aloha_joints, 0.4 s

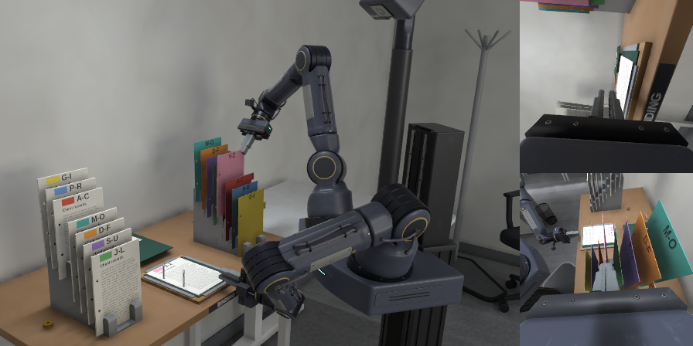R joints 32 3 -48 99 37 86 50, 246 -493 341, 55 44 -71, 62 -79 -1, 0. L joints 9 104 17 105 127 80 -136, 392 -144 58, 62 -78 6, 4 -4 -100, 8. Torso joints 576. Base. Camera 718 1175 746, -29 -92 -27, -95 29 4
[0.156, 1.810, 0.289, 1.833, 2.225, 1.396, -2.380, 0.08, 0.564, 0.053, -0.845, 1.730, 0.650, 1.495, 0.869, 0.00, 0.576, 0.000, 0.000, 0.000]

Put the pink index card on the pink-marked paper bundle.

[0.182, 1.827, 0.287, 1.765, 1.996, 1.557, -2.313, 0.17, 0.390, -0.047, -0.675, 1.848, 0.609, 1.254, 1.131, 0.00, 0.576, 0.000, 0.000, 0.000]
